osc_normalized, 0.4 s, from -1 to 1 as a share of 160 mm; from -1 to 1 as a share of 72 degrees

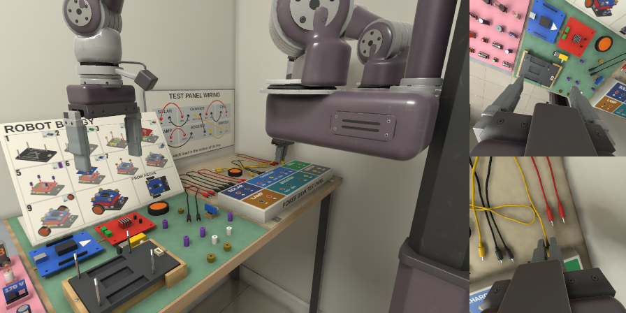R 460 -339 47, 19 -7 -98, -11 -99 5, 11. L 309 400 234, 1 0 -100, 30 -95 0, 94. Base. Camera -158 550 358, 68 -68 -27, -70 -71 1

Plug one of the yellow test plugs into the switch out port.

[-0.079, 0.014, 0.081, -0.003, 0.005, -0.004, 0.78, 0.000, 0.000, 0.000, 0.000, 0.000, 0.000, -1.00, 0.000, 0.000, 0.000]
